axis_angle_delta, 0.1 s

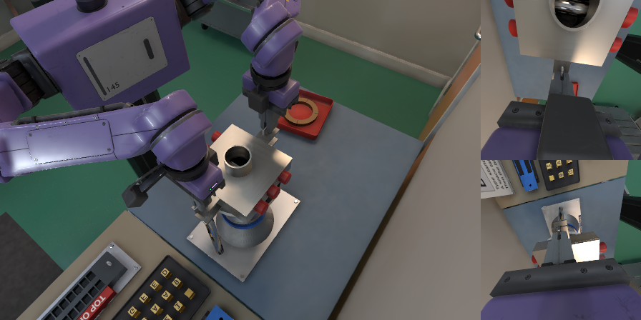R 551 -86 311, 0 0 -100, -98 -18 0, 4. L 503 125 311, 0 0 -100, -98 -18 0, 4. Base. Camera 805 -171 823, -45 31 -84, 65 76 -6

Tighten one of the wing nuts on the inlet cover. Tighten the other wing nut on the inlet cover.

right position: 0.0 -0.1 0.1; rotation: 0.00 0.01 -1.00 2.9; gripper: 0.0
left position: 0.0 -0.1 0.0; rotation: -0.15 -0.05 -0.99 2.7; gripper: 0.0
base: 0.0 0.0 0.0
